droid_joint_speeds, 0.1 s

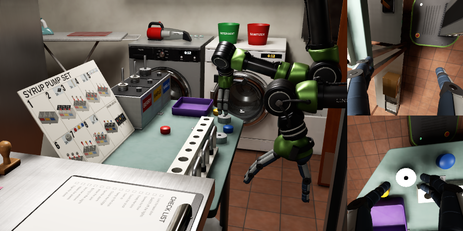R joints 8 -20 124 -40 -97 -102, 322 -325 859, 0 0 -100, 5 100 0, 63, tips 0 -40 145, 12 40 147, -12 39 147. L joints -4 -53 138 1 -110 2, 129 219 846, 25 0 -97, -97 3 -25, 126, tips 0 75 145, 12 -74 147, -12 -74 147. Torso joints 661. Base. Camera 181 1076 1340, 23 -91 -34, -97 -24 -1

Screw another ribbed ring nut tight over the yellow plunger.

[0.00, -0.02, -0.28, 0.02, 0.23, 0.19, 0.50, 0.000, 0.000, 0.000, 0.000, 0.000, 0.000, 0.000, 0.000, 0.000, 0.00, 0.00, 0.00, 0.00, 0.00, 0.00, 0.00, 0.000, 0.000, 0.000, 0.000, 0.000, 0.000, 0.000, 0.000, 0.000, 0.000, 0.000, 0.000, 0.00]
